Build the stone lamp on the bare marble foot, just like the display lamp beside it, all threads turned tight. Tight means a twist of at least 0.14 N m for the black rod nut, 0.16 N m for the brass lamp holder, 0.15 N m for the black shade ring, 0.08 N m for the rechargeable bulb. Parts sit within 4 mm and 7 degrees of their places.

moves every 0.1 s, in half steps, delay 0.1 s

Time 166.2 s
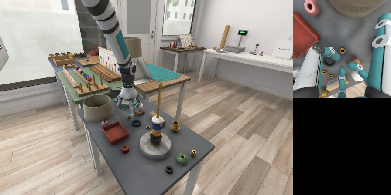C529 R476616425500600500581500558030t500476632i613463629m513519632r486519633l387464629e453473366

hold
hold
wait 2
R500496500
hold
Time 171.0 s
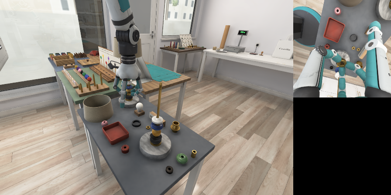C529 R483571390500600501600500509018t500483631i600468640m509513631r490514631l411471645e455422342

R563410441497542500500
R573418445499544501500
R582428450500544500500
R586440457499540499500
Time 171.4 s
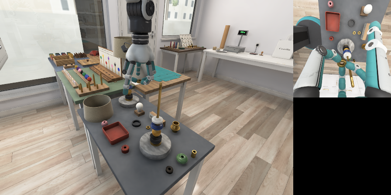C529 R496552378500600501597500477018t500483631i600468640m509513631r489514631l411471645e456410327

R578454466499534499500
R557470474500524500500
R533482485500514500500
R515492492
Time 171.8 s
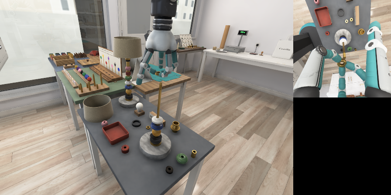C529 R512542371500600501588501453018t500483631i600468640m509513631r489514631l411471645e459408320

hold
hold
hold
hold
hold
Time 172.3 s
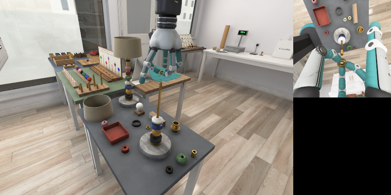C529 R514541370500600500587500451018t500483631i600468640m509513631r490514631l411471645e460408320

R497498497
hold
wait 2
R500518497m496495496r503492495
R500538500t500507496m496496497r503493496
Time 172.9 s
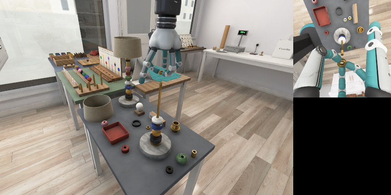C529 R514541370500600500587500451018t500483631i600468640m509513631r490514631l411471645e460408320

R500540500t500506496m497497497r502494496
R500530497m497497498r503494497
R498522496t500505496m498497498r503495497
R498518496
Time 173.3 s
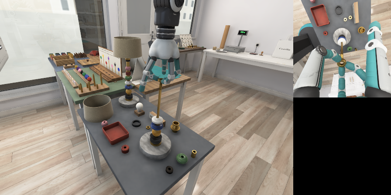C529 R514549370500600500587500451018t500483632i600468640m509513631r489514632l411471645e463412323

R500520497
R500524497t500505497
R500526497r502495497
R500524497m499498499
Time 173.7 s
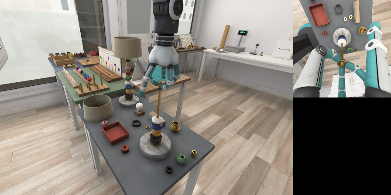C529 R514554370500600500587500451018t500483632i600468640m509513632r489514632l411471645e465414325

R500514497
hold
hold
hold
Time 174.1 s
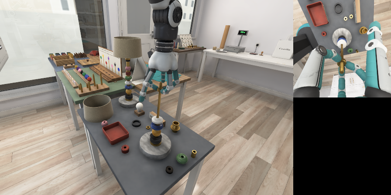C529 R514558370500600500587500451019t500483632i600468640m509514632r488514632l411471645e466416326

Rm502502500l501500500
hold
Rm503504503
Rt500504497m503504503r503496497
